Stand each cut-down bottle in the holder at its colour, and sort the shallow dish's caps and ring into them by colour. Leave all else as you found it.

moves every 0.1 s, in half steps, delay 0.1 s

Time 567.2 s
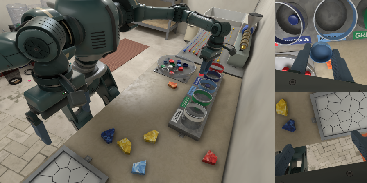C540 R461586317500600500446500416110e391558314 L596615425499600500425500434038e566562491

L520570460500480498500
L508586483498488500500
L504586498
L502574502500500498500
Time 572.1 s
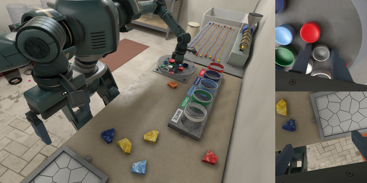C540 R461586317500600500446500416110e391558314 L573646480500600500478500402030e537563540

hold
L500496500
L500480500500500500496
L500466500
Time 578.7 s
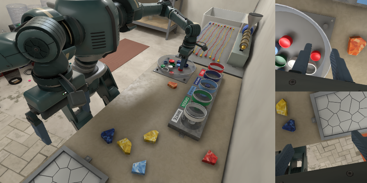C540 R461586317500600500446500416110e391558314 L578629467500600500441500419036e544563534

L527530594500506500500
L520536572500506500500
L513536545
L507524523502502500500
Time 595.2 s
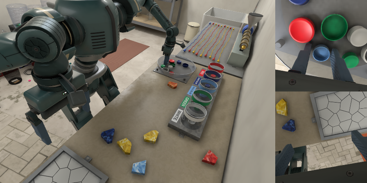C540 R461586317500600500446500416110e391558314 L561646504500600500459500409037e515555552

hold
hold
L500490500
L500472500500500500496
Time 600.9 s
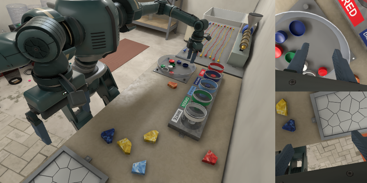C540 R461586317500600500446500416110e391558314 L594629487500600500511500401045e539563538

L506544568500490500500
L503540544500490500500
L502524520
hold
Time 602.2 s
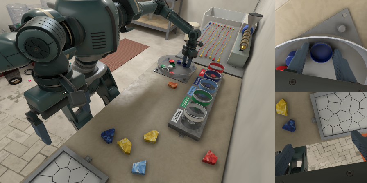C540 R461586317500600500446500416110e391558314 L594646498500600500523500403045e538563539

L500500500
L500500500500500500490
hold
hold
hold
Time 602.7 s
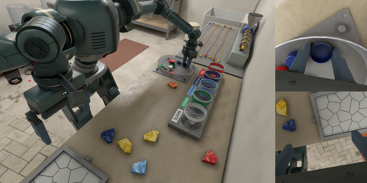C540 R461586317500600500446500416110e391558314 L595646498500600500523500403038e538564539

L500496500
L500480500500500500497
L498466500
L500474500
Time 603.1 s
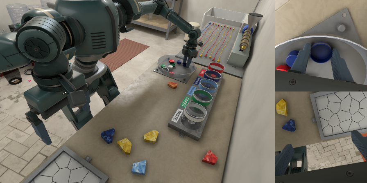C540 R461586317500600500446500416110e391558314 L595643498500600500523500403038e537563540

hold
hold
hold
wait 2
L500476500
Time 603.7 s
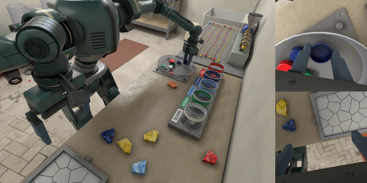C540 R461586317500600500446500416110e391558314 L595641498500600500523500403038e536563540

L501450494
L509432471500498500500
L520426445
L530430424500496502500
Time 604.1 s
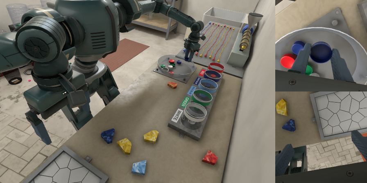C540 R461586317500600500446500416110e391558314 L596630493501600500524500403038e538562539

L533442416e559502449
L534452408500496500500e561498439
L536462405500496500500e559496433
L535474401500496500500e558502423
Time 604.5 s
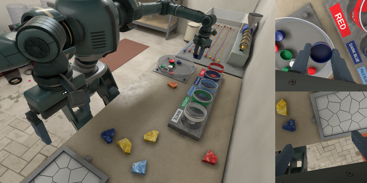C540 R461586317500600500446500416110e391558314 L603618475500600500527500404038e551563526

L535482399500496500500e551504420
L533492400500496500500e549500414
L533500402500496500500
L528524414500496498500
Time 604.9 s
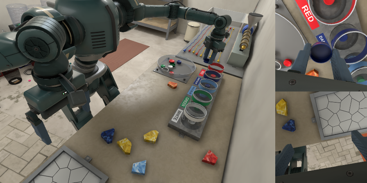C540 R461586317500600500446500416110e391558314 L611615453499600500530501405038e562563507

L521550433500496498500
L512574464
L507582487
L502574500498498498500
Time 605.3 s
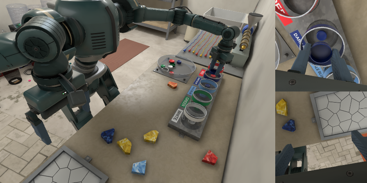C540 R461586317500600500446500416110e392558313 L614626440500600501532501405038e565568497

L500558502498498500506
L500532502500500500500
L500510500
hold
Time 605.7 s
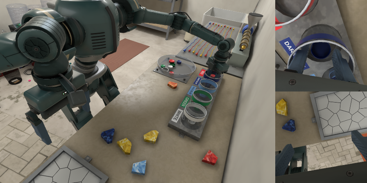C540 R461586317500600500446500416110e391558313 L614637440500600500533500405044e564572496

hold
hold
hold
hold
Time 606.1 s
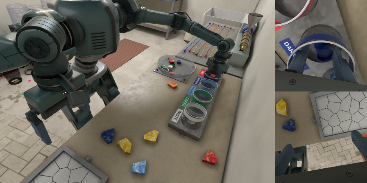C540 R461586317500600500446500416110e391558313 L614637441500600500533500405044e564572497

hold
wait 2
L498476502
L498452502
L498424500
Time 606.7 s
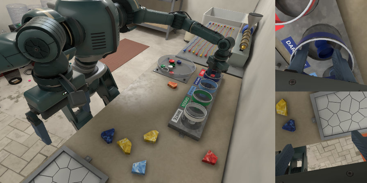C540 R461586317500600500446500416110e391558314 L614632441500600500533500405044e564570498

L493410507e500460514
L473422531500498500500
L452450556500498500492
L438482572500496500500
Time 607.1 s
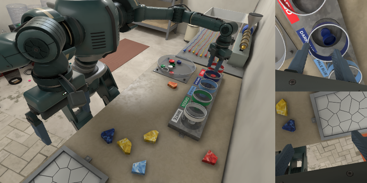C540 R461586317500600500446500416110e391558314 L609616447501600500533500406041e562564507

L432506576
L430522574500496502500
L428528573500496502500
L427532569500496502500
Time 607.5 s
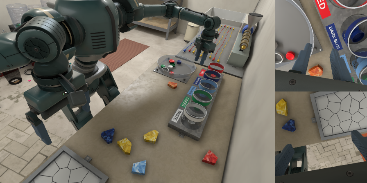C540 R461586317500600500446500416110e391558314 L594619463501600500536500407036e551564526

L427536567500496502500
L429538562
L427540563500496500500
L428542560500496500500
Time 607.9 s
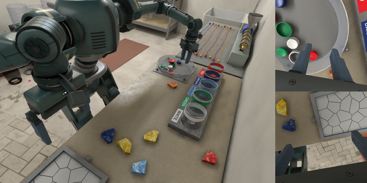C540 R461586317500600500446500416110e391558314 L578627478501600500539500408036e536561541

L434546556500496502500
L452546542500496502500
L469540526500496500500
L485524512
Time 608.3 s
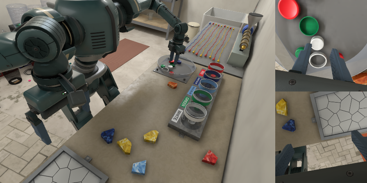C540 R461586317500600500446500416110e391558314 L567636487500600499541499409036e526558547

L496508504
hold
hold
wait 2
L500528502
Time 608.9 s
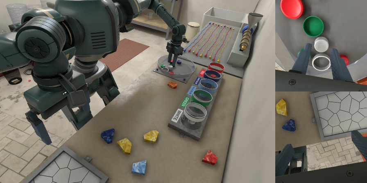C540 R461586317500600500446500416110e391558314 L566637488500600500542500409036e526558547

L500552502
L500546502
L500522500
L500508500
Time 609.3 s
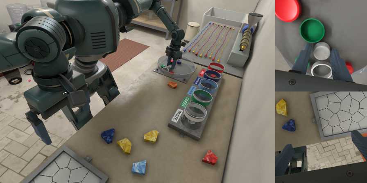C540 R461586317500600500446500416110e391558314 L566646488500600500541500409036e528559546

hold
hold
L500500500500500500490
hold
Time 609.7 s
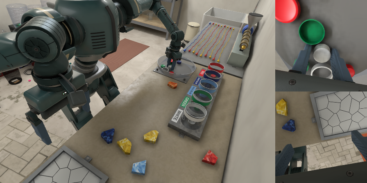C540 R461586317500600500446500416110e391558314 L566646488500600500541500409035e529559546

hold
hold
L500496500
L500480500
L500466500
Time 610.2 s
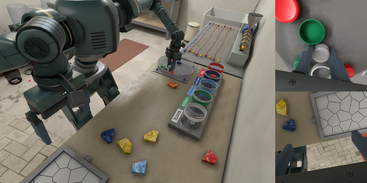C540 R461586317500600500446500416110e391558314 L566646488500600500541500409030e528559546

L500474500
hold
hold
L500500500
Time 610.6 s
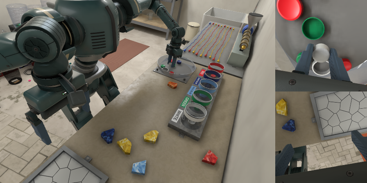C540 R461586317500600500446500416110e391558314 L566641488500600500542500409030e527558547

L500496500
L500476500e493506507
L499456494
L498446464500504500500
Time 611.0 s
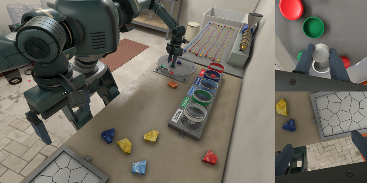C540 R461586317500600500446500416110e391558314 L566636488500600500542499409030e525558547

L494444430502510502500
L496458410502514502500
L495474400500514500500
L494482398500512500500
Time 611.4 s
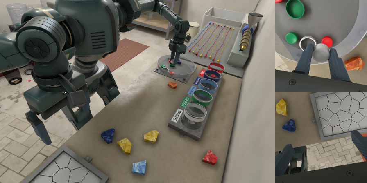C540 R461586317500600500446500416110e391558314 L565627469500600501533501406030e538562539

L494482398500512500500
L496480396498514500500
L496480394498514500500
L494482396500512500500e562506404
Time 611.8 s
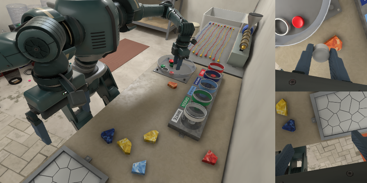C540 R461586317500600500446500416110e391558314 L564623447500600500524500403030e554566522

L494480396500512500500e553502403
L494480396500514498500e545500400
L494482396498514498500e535498401
L496482396498514500500e528494394
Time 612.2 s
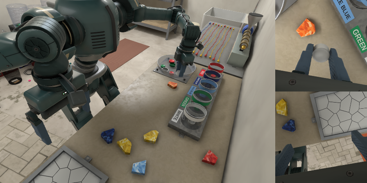C540 R461586317500600500446500416110e391557314 L562619424500600500514500401030e564566499

L500482395500512500500
L504486397500512500500
L510486396498514500500
L517490397498514500500
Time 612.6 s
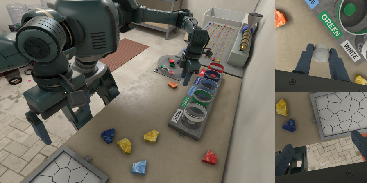C540 R461586317500600500446500416110e391558314 L563615401499600501504501400030e567565476

L520492397498512498500
L522496395498512498500
L523504401498514498500
L521528417498514500500
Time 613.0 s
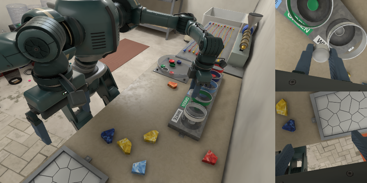C540 R461586317500600500446500416110e391558314 L567615378500600500494500400030e563564454

L515554440500512500500
L510576467500508498500e482526464
L507582489
L504574502
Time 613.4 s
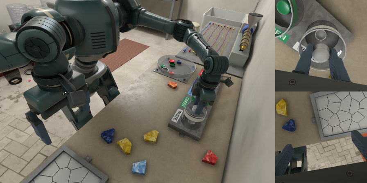C540 R461586317500600500446500416110e391558314 L569629370500600501488501401030e559570444

L502558502498500500510
L500532502500500500507
hold
hold
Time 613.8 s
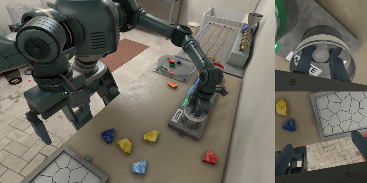C540 R461586317500600500446500416110e391558314 L569637370500600500488500401030e558574444

hold
hold
hold
hold
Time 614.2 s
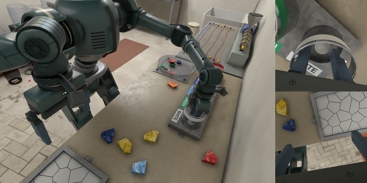C540 R461586317500600500446500416110e391558314 L569637370500600500488500401037e558574444

L500478500
L500450500
L500422502
L497410512500502500500
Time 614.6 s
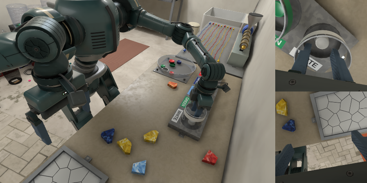C540 R461586317500600500446500416110e391558314 L569627370500600500488500401037e559569445

L489424544500508500500e524462550
L483450576500512500509e531476581
L481480595500514502500e529494597
L480498603500516502500e524502604
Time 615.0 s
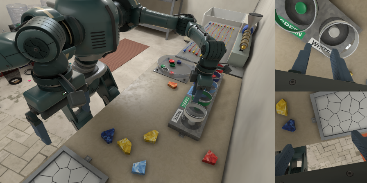C540 R461586317500600500446500416110e391557314 L566615384500600499481500402037e565564460

L480510605502518500500e516508605
L484514605502518500500e508510602
L490516604502516502500e501504600
Re500502500 L494518605500516502500
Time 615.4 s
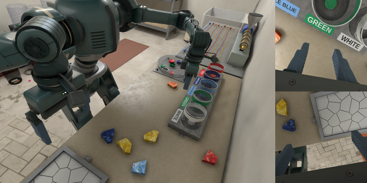C540 R461586317500600500446500416110e391558314 L563617407501600500468500405046e567565483

L500518603500516502500
L504518604502516502500
L508522604502518502500
L512518601500518500500
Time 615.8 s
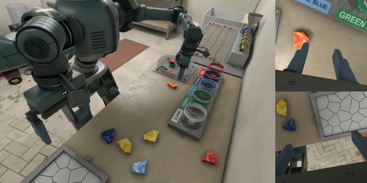C540 R461586317500600500446500416110e391558314 L564621429500600500456500410046e562566505

L512518603500516500500
L512518603500516500500
L510518604502516500500
L510518602500516500500
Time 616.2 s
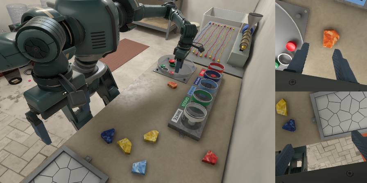C540 R461586317500600500446500416110e391558314 L566625452501600500445500416046e551565526

L512518601500516502500
L512518603500516502500
L512518601500518500500
L512518601500518500500
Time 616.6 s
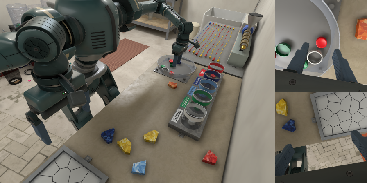C540 R461586317500600500446500416110e391558314 L569629475500600499435499424046e535561541

L511522599502516500500
L511528593502516500500
L508534572500516500500e460494523
L505534546500516500500
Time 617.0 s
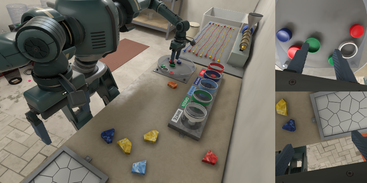C540 R461586317500600500446500416110e391558314 L571635494500600500426500432046e523558548

L504520520
L501508506
hold
L500500500
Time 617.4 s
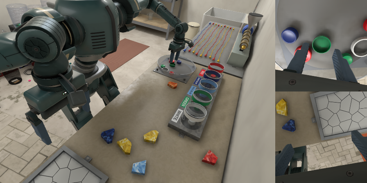C540 R461586317500600500446500416110e391558314 L572637497500600500424500435046e523558549

L500504500
L500526498
L500548498
L500544498
L500524500
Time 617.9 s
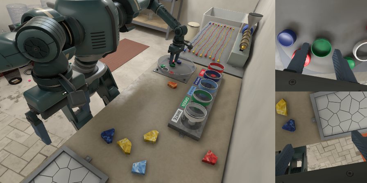C540 R461586317500600500446500416110e391558314 L571644497499600500424500435046e525558547

L500508500500502498500
hold
L500500500500500500500
L500500500500500500490
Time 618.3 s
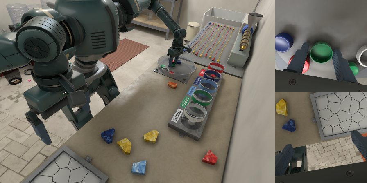C540 R461586317500600500446500416110e391558314 L572646497500600500423500436046e525559547

hold
hold
hold
L500496500
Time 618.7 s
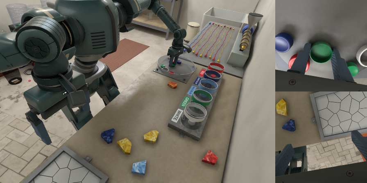C540 R461586317500600500446500416110e391558314 L572646497500600500423500436039e525559547

L500480500500500500496
L500466500
L500474500
hold
